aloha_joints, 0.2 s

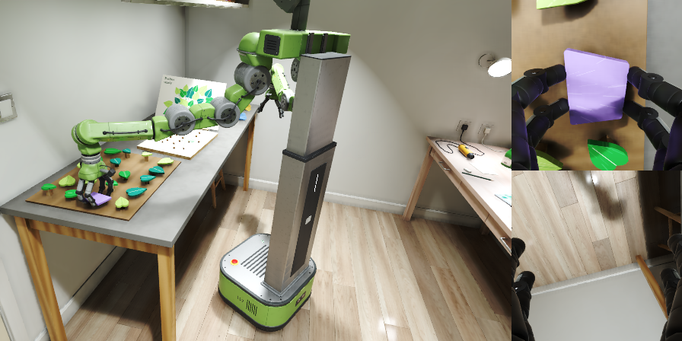R joints 35 -20 89 47 114 155 65, 410 -428 135, 0 0 -100, 97 24 0, 126, tips 18 -74 147, 18 74 147, -18 74 147, -18 -74 147. L joints 64 39 31 21 144 111 10, 336 724 37, 0 0 -100, -34 94 0, 53, tips 18 34 146, 18 -35 147, -18 -35 147, -18 34 146. Torso joints 687. Base. Camera -693 1171 714, 53 -72 -45, -77 -63 10
[1.121, 0.688, 0.541, 0.358, 2.520, 1.929, 0.169, 0.42, 0.018, 0.034, 0.146, 0.018, -0.035, 0.147, -0.018, -0.035, 0.147, -0.018, 0.034, 0.146, 0.619, -0.356, 1.557, 0.815, 1.988, 2.712, 1.127, 1.00, 0.018, -0.074, 0.147, 0.018, 0.074, 0.147, -0.018, 0.074, 0.147, -0.018, -0.074, 0.147, 0.687, 0.000, 0.000, 0.000]

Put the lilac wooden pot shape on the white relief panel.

[1.111, 0.623, 0.668, 0.371, 2.461, 2.039, 0.138, 0.30, 0.018, 0.031, 0.146, 0.018, -0.030, 0.146, -0.018, -0.030, 0.146, -0.018, 0.030, 0.146, 0.620, -0.355, 1.556, 0.815, 1.989, 2.711, 1.127, 1.00, 0.018, -0.074, 0.147, 0.018, 0.074, 0.147, -0.018, 0.074, 0.147, -0.018, -0.074, 0.147, 0.687, 0.000, 0.000, 0.000]
